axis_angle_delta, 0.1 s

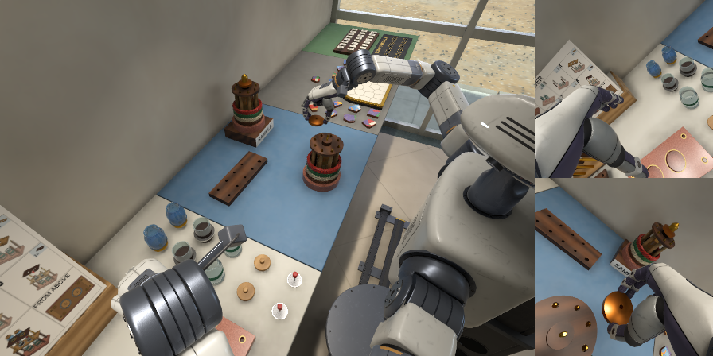R 531 -231 222, 1 0 -100, 99 16 1, 47, tips 15 15 124, 24 77 125, 6 77 125, -10 42 56, -22 42 51. L 411 471 329, 0 0 -100, -100 0 0, 96, tips 15 12 123, 21 -106 124, 4 -106 125, -13 -107 122, -28 -104 102. Base. Camera 181 495 792, 42 -53 -74, -80 -60 -3

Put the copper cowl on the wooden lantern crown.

right position: -4.1 2.7 1.6; rotation: 0.12 0.14 0.98 1.5; gripper: 3.2; thumb: 0.1 1.4 -0.2; index: -0.1 -0.7 -0.1; middle: 0.0 -0.7 -0.2; ring: 0.0 0.0 0.0; little: 0.0 0.0 0.0
left position: 0.0 0.0 0.0
base: 0.0 0.0 0.0
